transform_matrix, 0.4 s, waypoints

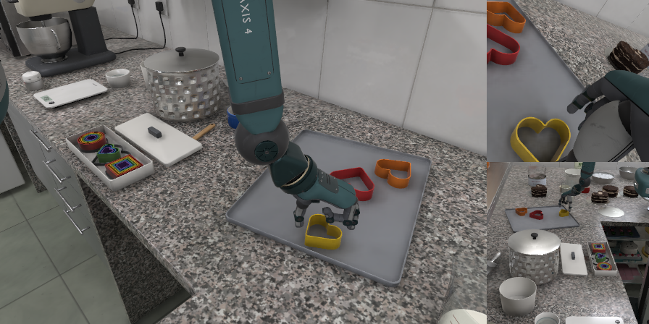R 551 -204 54, 10 13 -99, 79 -61 0, 52, tips 15 1 124, 15 92 125, 6 43 74. Base. Camera 190 -519 498, 43 71 -56, 84 -53 -3
matrix: 0.602 0.793 0.099 0.551 0.781 -0.610 0.133 -0.204 0.166 -0.003 -0.986 0.054; gripper: 0.052; thumb: 0.015 0.001 0.124; index: 0.015 0.092 0.125; middle: 0.006 0.043 0.074
base: 0.000 0.000 0.000

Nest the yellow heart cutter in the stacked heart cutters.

matrix: 0.602 0.793 0.098 0.551 0.781 -0.610 0.134 -0.204 0.166 -0.004 -0.986 0.046; gripper: 0.051; thumb: 0.015 0.002 0.124
